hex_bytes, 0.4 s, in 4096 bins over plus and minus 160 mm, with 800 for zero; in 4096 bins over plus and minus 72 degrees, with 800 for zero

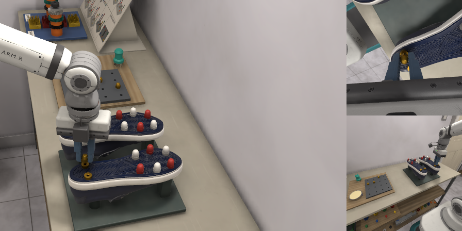R -134 716 774, 0 100 0, 100 0 -3, 15. Base. Camera 1663, 6 60 80, 100 -10 0

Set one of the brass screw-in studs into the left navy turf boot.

8027FC8688018009D1FF7800800800
